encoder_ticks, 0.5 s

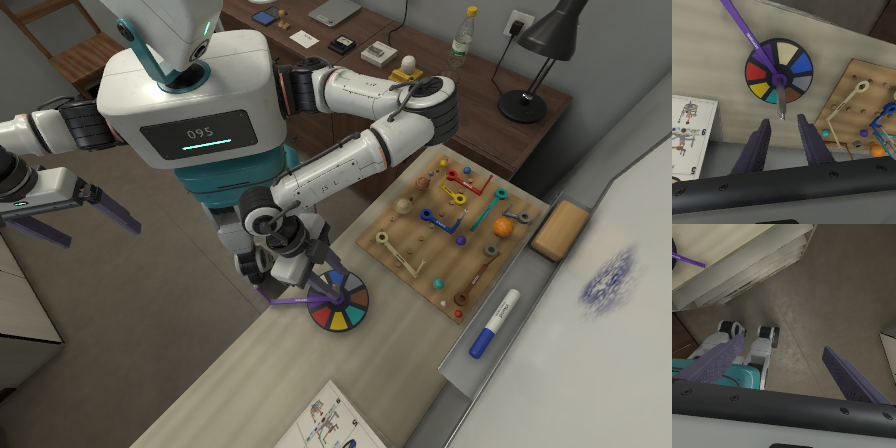R joints 127 61 -88 128 -53 105 -107, 283 -234 275, 0 0 -100, 0 -100 0, 128. L joints 115 34 -107 115 89 -97 135, 443 209 164, 24 37 -90, -85 53 0, 43. Torso joints 368. Base. Camera 636 200 785, -47 5 -88, 19 98 -5
3498,2742,1048,3508,1443,3241,826,128,3353,2434,826,3360,3060,944,3586,43,368,0,0,2048

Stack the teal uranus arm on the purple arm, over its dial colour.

3499,2743,1049,3507,1444,3243,825,128,3434,2786,865,3515,3062,947,3164,43,367,0,0,2048
